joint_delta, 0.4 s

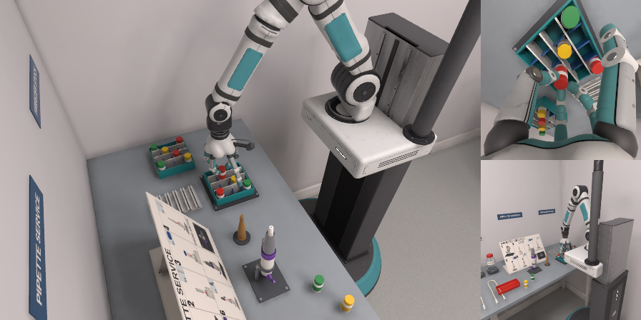R joints 11 25 125 0 29 -10, 473 -76 95, 0 0 -100, 100 -1 0, 20, tips 0 -18 146, 89 -29 145, 11 15 146, -11 15 146, -89 -29 145. Torso joints 712. Base. Camera 730 696 947, -27 -65 -71, -92 39 0

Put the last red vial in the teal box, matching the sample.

R500544493498461502485t500508496i500500500m496495496r504495497l500500500
